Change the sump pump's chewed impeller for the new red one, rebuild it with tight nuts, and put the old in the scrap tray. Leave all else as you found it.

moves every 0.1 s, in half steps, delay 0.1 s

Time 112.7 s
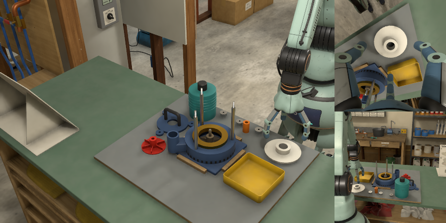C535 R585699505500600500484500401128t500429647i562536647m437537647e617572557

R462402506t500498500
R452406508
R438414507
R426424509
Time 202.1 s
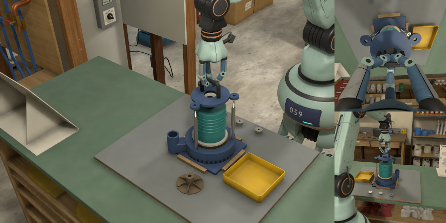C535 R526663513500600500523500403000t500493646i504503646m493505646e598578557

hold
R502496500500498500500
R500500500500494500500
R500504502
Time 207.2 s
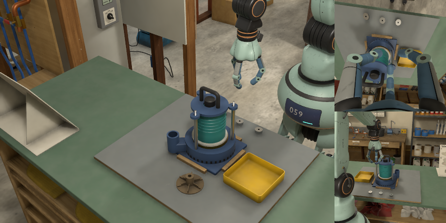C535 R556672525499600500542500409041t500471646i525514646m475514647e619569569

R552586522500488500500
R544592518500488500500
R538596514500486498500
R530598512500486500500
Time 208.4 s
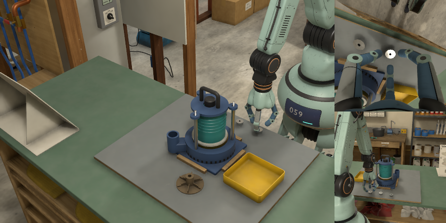C535 R571720532500600500561500421041t500471646i525514646m475514647e601578554

R500500500
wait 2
R500502500
R500506500
R500510498
R500512498
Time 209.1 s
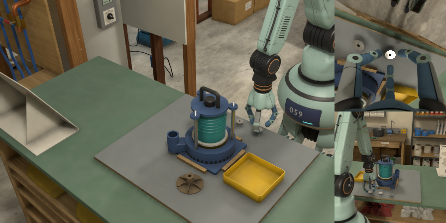C535 R571721532500600500561500420041t500471646i525514646m475514647e600579553

R500510500
R500510500
R500510500
R500510500
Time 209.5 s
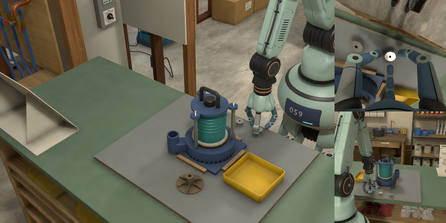C535 R571723532500600500561500420041t500471646i525514646m475514647e598580552

R500510500
R500510500
R500510500
R500512500
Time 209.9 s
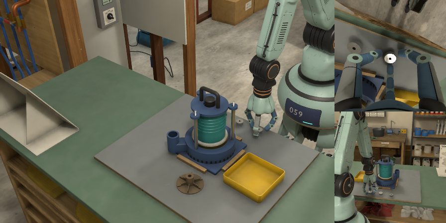C535 R571726532500600500561500421041t500471646i525514646m475514647e596582550

R500512500
R500510500
R500500500
Rt500500501i500501501
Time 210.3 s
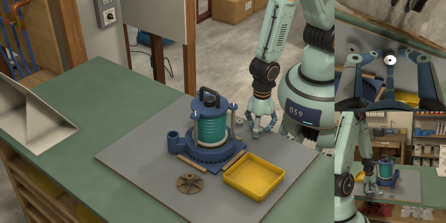C535 R571727532500600500561500420041t500471646i525514646m475514646e595582550

hold
hold
hold
hold
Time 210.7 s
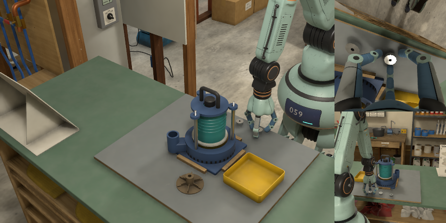C535 R571727532500600500561500421042t500471647i525514647m475514646e595582550

Rt500510500i492496500m508496500
Rt500513500i490494500m510495500
Ri489494500m510494500
Ri495497500m505497500
Rt500503498i498499499m501499499
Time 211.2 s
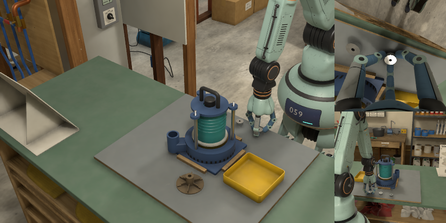C535 R571726532500600500561500420025t500480648i518510647m482510647e596582550

Rt500506497i494497497m505497497
Rt500509496i490494495m509495495
Rt500509496i489494495m510494495
hold
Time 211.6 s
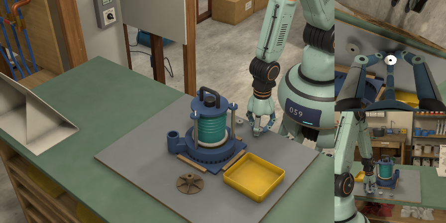C535 R571727532500600500561500421022t500482647i517510647m483510646e596582550

hold
hold
R500494500
R500474500500498500500
R498450498500494500500
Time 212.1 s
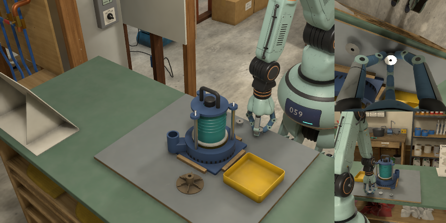C535 R571726532500600500561500421022t500482647i517510647m483510646e596582550

R496424496500490500500
R494406494500486500500
R488398490500484500500
R482396486500484500500
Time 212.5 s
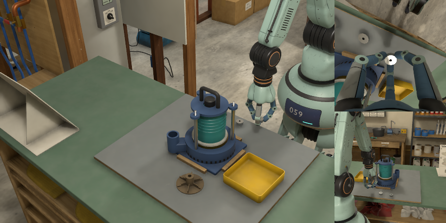C535 R571711531500600500566500425022t500482647i517510647m483510646e607574559

R476400480500486500500
R470400476500486500500
R464406470500484500500
R456410464500484500500
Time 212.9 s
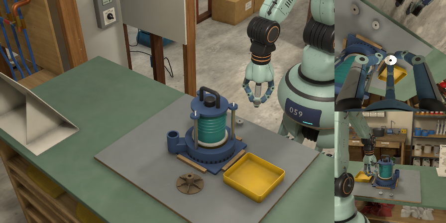C535 R566689527500600500574500433022t500482647i517510647m483510646e618569567

R448418458500484498500
R442426451500486498500
R438440447500486500500
R438456449500486500500
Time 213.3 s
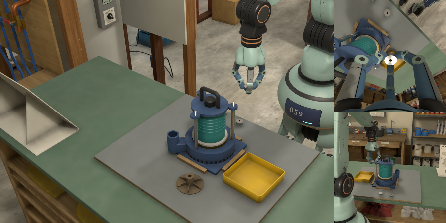C535 R553669516500600500582500443022t500482647i517510647m483510646e615571565

R448482458500490500500
R464504470500494502500
R484518486500496502500
R496520498
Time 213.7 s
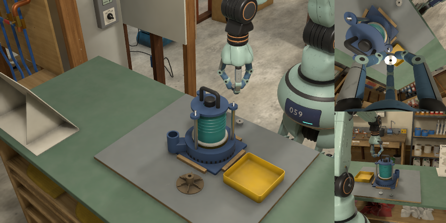C535 R544665509500600500586500448022t500482647i517510647m483510646e609573560

hold
hold
R500500500
hold
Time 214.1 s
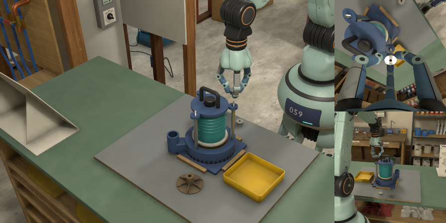C535 R544668508500600500586500449022t500482647i517510647m483510646e607574559

hold
hold
Rt500508497i489493494m509495496
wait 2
R500502500t500511495i486492493m513494494
R500506500t500513494i484490491m516492492
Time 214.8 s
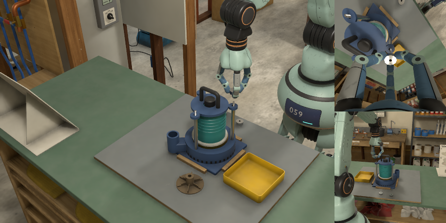C535 R544668508500600500586500449022t500482647i517510646m483510646e607574559

R500510500i483490491
R500512498t500513494m516491492
R500512498m515491492
R500510500
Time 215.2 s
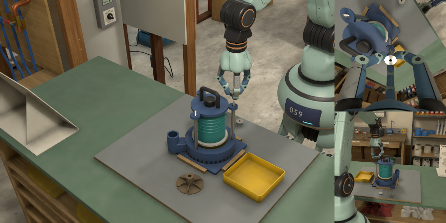C535 R544670508500600500586500449021t500482647i517510646m484510646e607574558

R500510500
R500512500
R500512500
R500510500
